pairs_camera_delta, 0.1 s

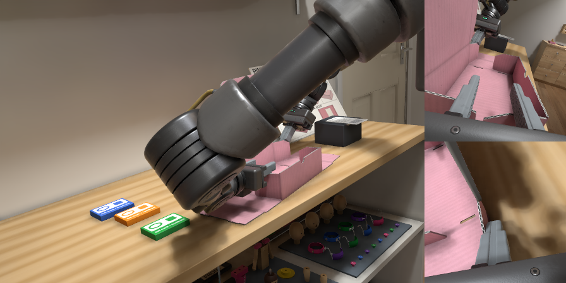R 211 11 1223, -48 86 -17, -57 -16 81, 0. L 120 58 976, 60 -18 78, 80 6 -60, 44. Base. Camera 384, -9 -96 -25

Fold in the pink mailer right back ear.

R: position x=+14 y=+13 z=-30 rotation rx=+0.8 ry=+8.7 rz=+2.3 | L: position x=+1 y=+11 z=+0 rotation rx=-0.6 ry=+0.0 rz=+0.3 grip=+1 | base forward=+0 left=+0 turn_left=+0.0
